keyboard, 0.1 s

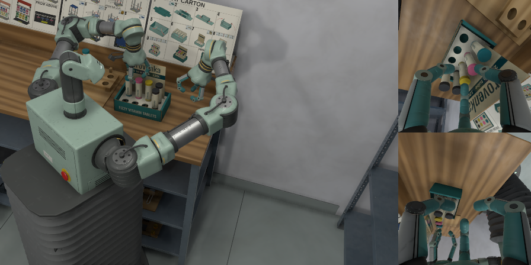R 68 1042 1355, -33 94 9, -48 -9 -87, 37, tips 0 -27 132, 23 13 133, -23 13 133. L -154 1049 1456, 5 99 14, -72 -6 69, 44, tips 0 30 146, 26 -15 146, -26 -15 147. Base. Camera 1232, 7 68 73, 99 -11 0

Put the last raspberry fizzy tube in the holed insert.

L> a22 w9 x1
